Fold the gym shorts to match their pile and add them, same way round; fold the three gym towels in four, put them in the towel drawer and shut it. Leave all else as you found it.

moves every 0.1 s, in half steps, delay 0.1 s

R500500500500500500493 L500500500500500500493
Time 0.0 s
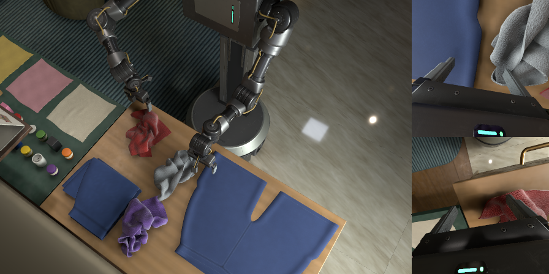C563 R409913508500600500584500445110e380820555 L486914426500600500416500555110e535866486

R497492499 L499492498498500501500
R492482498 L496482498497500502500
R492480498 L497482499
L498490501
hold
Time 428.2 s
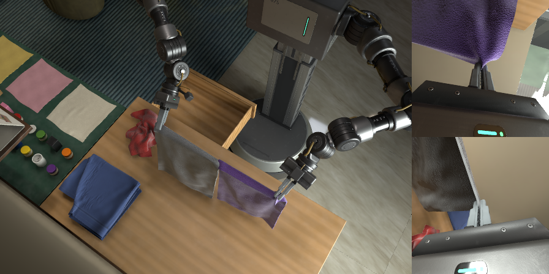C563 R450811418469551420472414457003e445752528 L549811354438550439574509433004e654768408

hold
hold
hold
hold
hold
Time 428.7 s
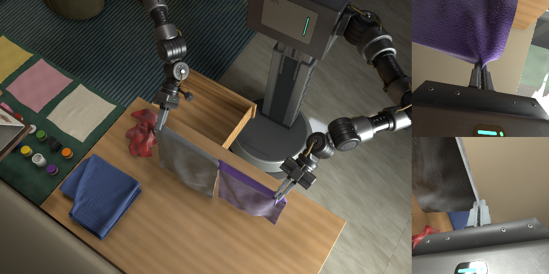C563 R450811418469551420472414457003e445752528 L549811354438550439574509433004e654768408

hold
hold
hold
hold
hold
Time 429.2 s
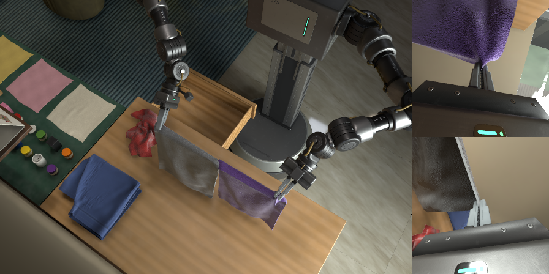C563 R450811418469551420472414457003e445752528 L549811354438550439574509433004e654768408

hold
hold
hold
hold
hold
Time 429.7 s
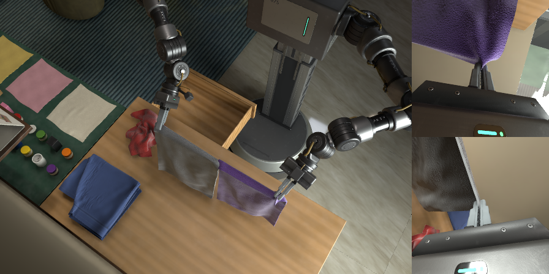C563 R450811418469551420472414457003e445752528 L549811354438550439574509433004e654768408

R499504505 L507506503501498497500
R502510511503502501500 L511514507502498496500
R504518519504502500500 L516522511504498495500
R507524524505502497500 L519528516506498494500
R512532528507500496500 L522534522508498493500
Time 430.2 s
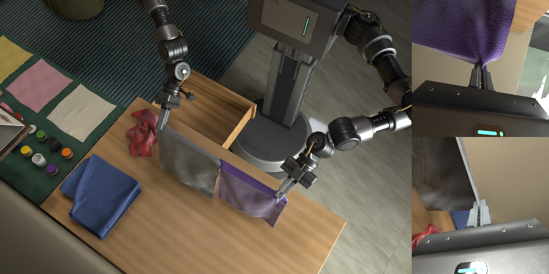C563 R452815422469554421470416454003e444753528 L552816357440554441574510434004e655769408

R513534529507500496500 L523536526508500493500
R515534533508500493500 L524536528508500493500
R516534535508500493500 L525536529510500494500
R517532536509498492500 L526534531510500494500
R518530538511498491500 L527530533512502493500
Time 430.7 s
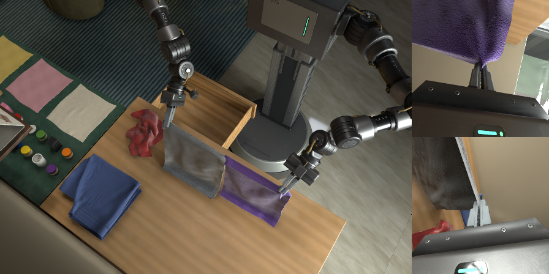C563 R457824429474561425466422448003e443756530 L557825365442561447574512434004e659771409

R518528538513498490500e496494509 L528528535514502492500
R519526540513498490500 L529526536515502491500
R520524541514498489500 L531526535515502491500
R521524543514498489500 L532524537515502491500
R521524543514498489500 L530522538515502491500
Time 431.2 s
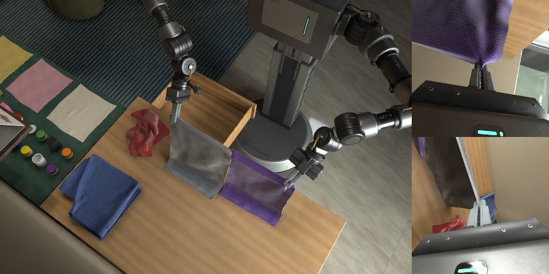C563 R463830438481570431461430440003e442755533 L563831373444571456573516434004e663771410

R523524545513498487500 L530522538515502491500e516490507
R523522545515498486500 L530522538516502492500e509490504
R523520545518498487500 L531522540518502491500
R523520545518498487500 L531520540520502490500
R523520545515498486500 L533520539517502490500
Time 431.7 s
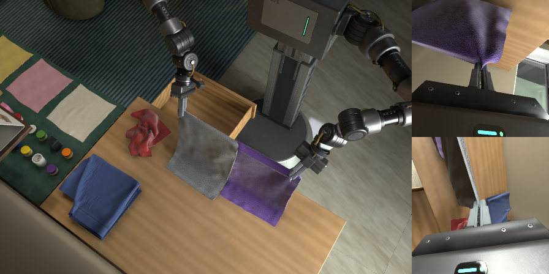C563 R469835448492579440455443431003e440755535 L569836384448580469573522435004e666769411

R522518540513498487500 L530516538517500490500
R518514538514500489500 L528514535515500491500
R513512532513500490500 L521510527512502493500
R510508524509500495500 L518508517509502495500
R504504514505500497500 L512504509505500497500
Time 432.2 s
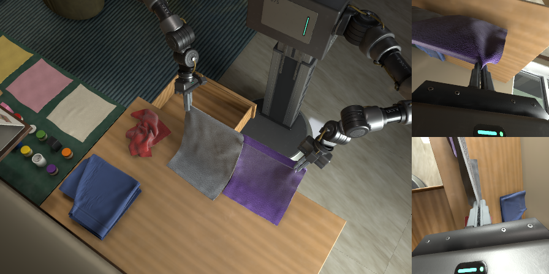C563 R475839456500585447451454426003e439755538 L575839391452586480573526437004e668769412

R500500507e503490501 L508502502
hold
hold
hold
hold
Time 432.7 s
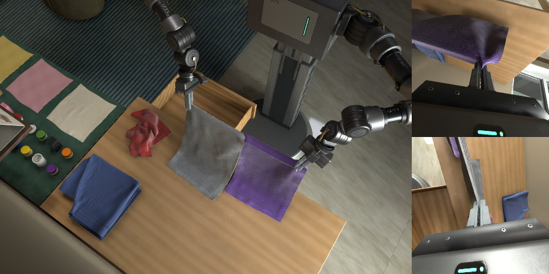C563 R475839457501586448451455425003e440754538 L575839392453586481573526437004e668769412

hold
hold
hold
hold
hold
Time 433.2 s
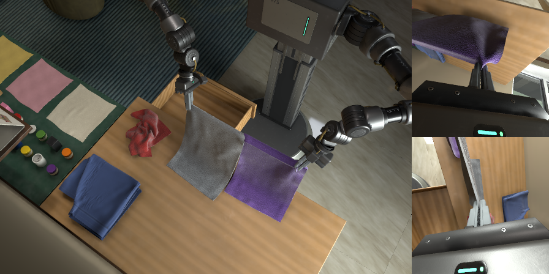C563 R475839457501586448451455425003e440754538 L575839392453586481573526437004e668769412

hold
hold
hold
hold
hold
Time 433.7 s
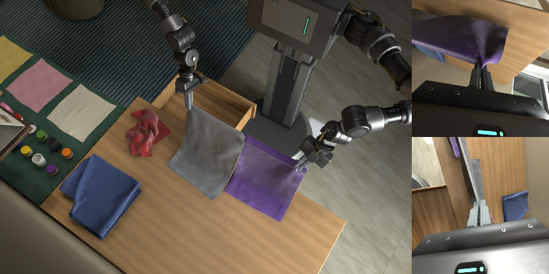C563 R475839457501586448451455425003e440754538 L575839392453586481573526437004e668769412

hold
hold
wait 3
R500500507502500499500 L508502502501500497500
R503500512503500498500 L511502507502500496500
R504500519505500497500 L516500514505500497500
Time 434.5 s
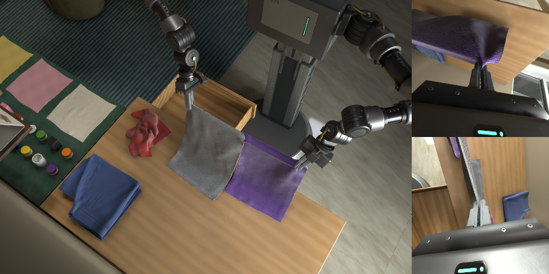C563 R476839458502586449450456425003e440754538 L576840393453586482573526437004e668769412

R507500524507500496500 L518500517505500497500
R510500529507500496500 L521502523507500496500
R511500530509500495500 L522502524506500494500
R511502530509500495500 L521500523506502494500
R509502527509500495500 L519500519507502496500
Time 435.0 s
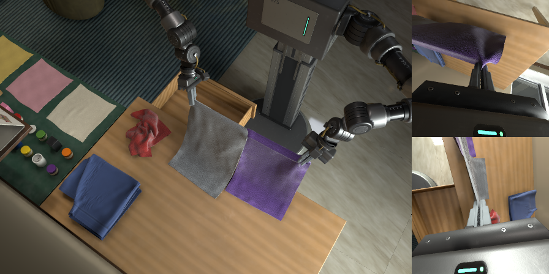C563 R479839464506588453449462423003e439754540 L579840398455588487574528438004e671769413

R506500522 L517502516507500496500
R505500516503500498500 L513502511
R502500511503500498500
L507500500
hold
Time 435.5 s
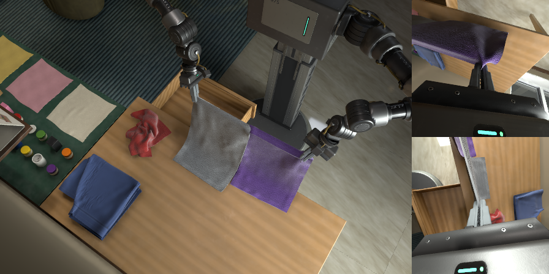C563 R481839466508589456449466421003e439753541 L581840401456589489574529439004e672769414

hold
hold
hold
hold
hold
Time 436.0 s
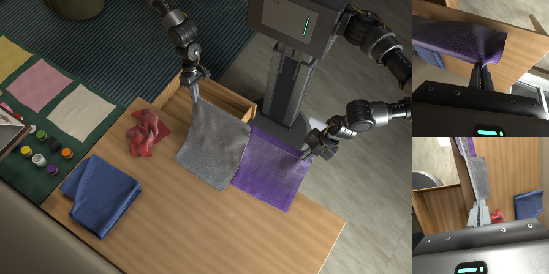C563 R481839466508589456449466421003e439753541 L581840401456589490574529439004e672769414

hold
hold
hold
hold
hold
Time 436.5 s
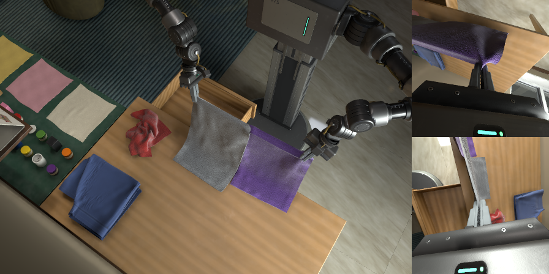C563 R481839466508589456449466421003e439753541 L581840401456589490574529439004e672769414

hold
hold
hold
hold
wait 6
R492496498499500503500 L500496493497500499500
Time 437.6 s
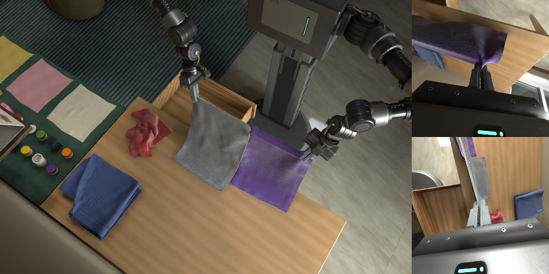C563 R481839466508589456449466421003e439753541 L581840401456589490574529439004e672769414

R488492491496502505500 L495490484494500501500
R480486482494502509500 L490486476489498502500e492488498
R476482475490502511500 L486482469486498504500
R472478470489502513500 L484478465483498503500
R473476467488502514500 L481476460481498504500
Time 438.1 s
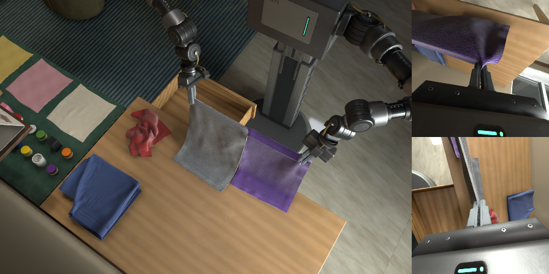C563 R477835460500586449451456425003e439752540 L577836395453586480573526437004e670767413

R472474465486504516500 L481474460480498505500
R469474465485504514500e508488493 L480474459481498507500
R470474467486502516500 L481474460481498507500
R472472465484502517500 L481474460480498505500
R472472465483504515500 L481472460480498505500
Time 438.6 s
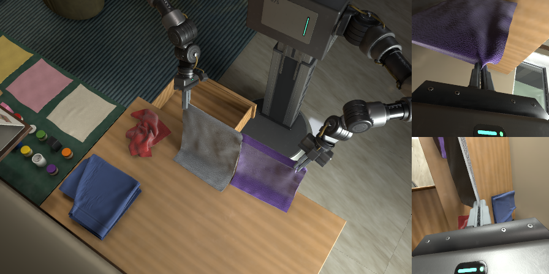C563 R470829450489578438456441433003e441750537 L571829385448578466573520434004e668767412

R469472465485504514500 L481472460481496507500
R469470465485504514500 L481472460481496507500
R470470467485504514500 L481472460481496507500
R473470467485504514500 L481470460481498507500e492492498
R473470467485502514500 L482470462481498507500e488494496
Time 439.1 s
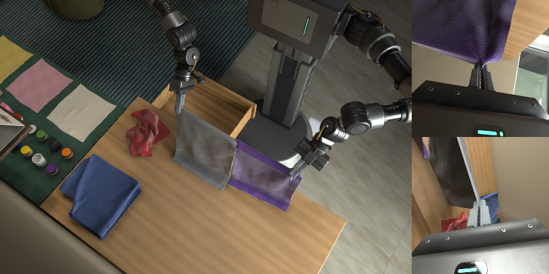C563 R465822442481569430461429441003e442750535 L565823376443569455573516433004e666767412

R473468467485502514500 L482470462481496507500
R472470465485504514500 L482472462481496507500
R472470465487504513500 L482472462483496506500
R472472465486504511500 L481472460483496506500
R473472467487502510500 L479472461484498505500
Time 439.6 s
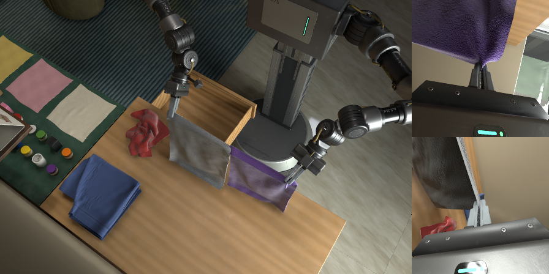C563 R459815432473558423468419451003e443750533 L559815367440558445573512433004e663768411

R471474468489502509500e505496492 L480474463488498503500
R472476470491502508500e506494491 L482476466490496503500
R476478472492504507500e506496491 L485480467490496503500
R480482479494502506500e503502493 L491484473492498502500
R486486485496502505500e501502497 L495488480494498501500
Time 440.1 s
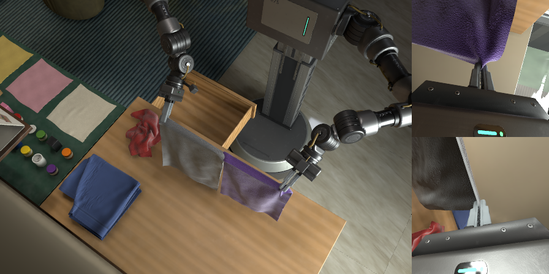C563 R453809424468550420472414457003e444750531 L553810359438551440573509433004e659768409

R490492495 L498494489
hold
hold
hold
hold
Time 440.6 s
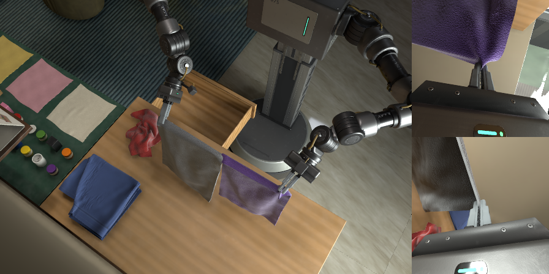C563 R452809423468550419473414457003e444750531 L553809358438550439574509433004e658768409

L505500497
hold
hold
hold
hold
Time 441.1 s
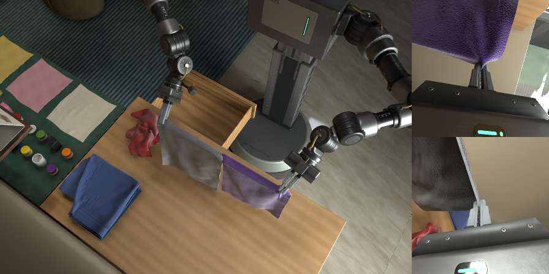C563 R453809423468550419473414457003e444750531 L553809358438550439574509433004e658768409

hold
hold
hold
hold
hold
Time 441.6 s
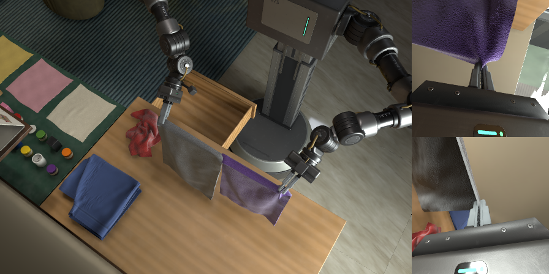C563 R453809423468550419473414457003e444750531 L553809358438550439574509433004e658768409

hold
hold
hold
hold
hold
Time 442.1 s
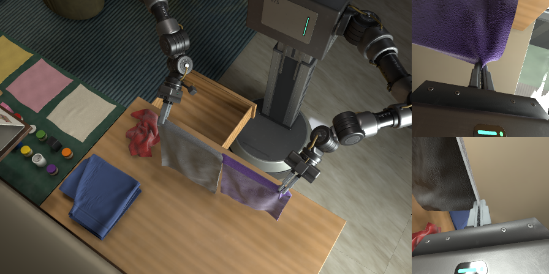C563 R453809423468550419473414457003e444750531 L553809358438550439574509433004e658768409

hold
hold
hold
hold
hold
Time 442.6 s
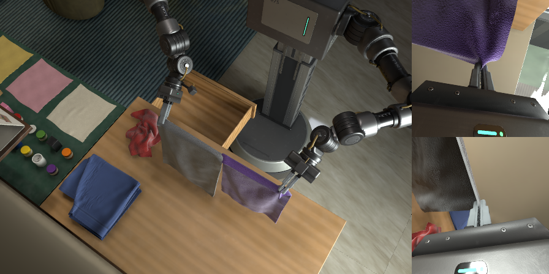C563 R453809423468550419473414457003e444750531 L553809358438550439574509433004e658768409

hold
hold
hold
hold
hold
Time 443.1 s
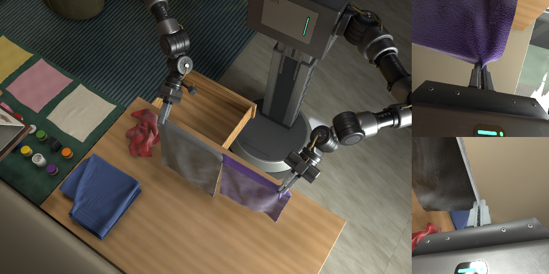C563 R453809423468550419473414457003e444750531 L553809358438550439574509433004e658768409

R499506505500502500500 L507508500
R501514509502502499500 L509516504501498497500
R507526515503502498500 L514528508504498495500
R507532519504500495500 L517534513506498494500
R510540524506500494500 L521540520506500494500
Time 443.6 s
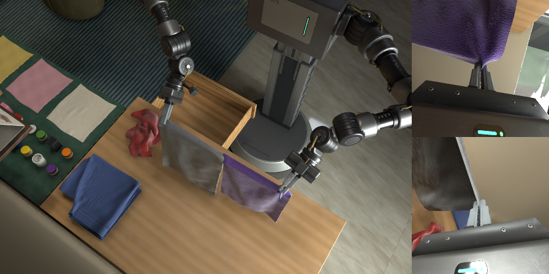C563 R454814425469552421471415456003e443752530 L554814360439553440574510433004e659770409

R512542528506500494500 L522542524506500494500
R514542531509500495500 L523544526508500493500
R515542533510498494500 L524544525509500492500e508502502
R515544533511498491500 L526544527512502493500
R516544535513500490500 L525544529514502492500
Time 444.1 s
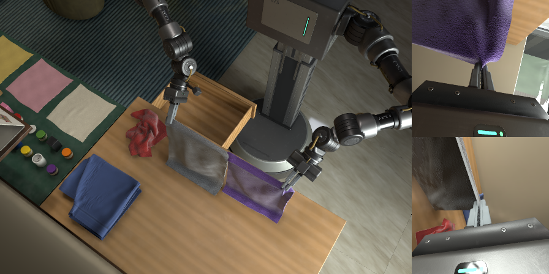C563 R459826433475561425465422448003e442756532 L560826368441561447573513433004e662772410

R516542535513500490500 L525542529514500492500
R517542536513498490500e496504505 L527542528514500492500
R517542536513498490500 L527542528515502491500
R517542536514498489500 L526542531515502491500
R517542536514498489500 L527544533515502491500
